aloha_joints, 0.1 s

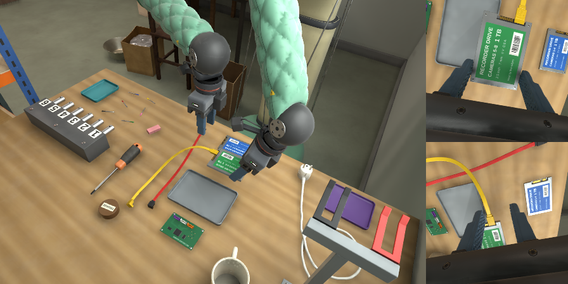R joints 67 11 -84 80 67 -87 148, 793 145 161, 0 -1 -100, -98 -18 0, 38. L joints 100 -18 145 90 93 59 28, 808 279 110, 7 -40 -91, -98 -18 0, 69. Torso joints 875. Camera 1208 486 660, -55 -42 -72, -64 77 4
[1.752, -0.311, 2.525, 1.577, 1.624, 1.037, 0.493, 0.63, 1.169, 0.186, -1.475, 1.397, 1.162, -1.523, 2.589, 0.35, 0.875]

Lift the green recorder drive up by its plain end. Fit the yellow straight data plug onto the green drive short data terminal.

[1.715, -0.289, 2.515, 1.466, 1.602, 1.037, 0.568, 0.50, 1.190, 0.260, -1.461, 1.451, 1.196, -1.542, 2.565, 0.71, 0.874]
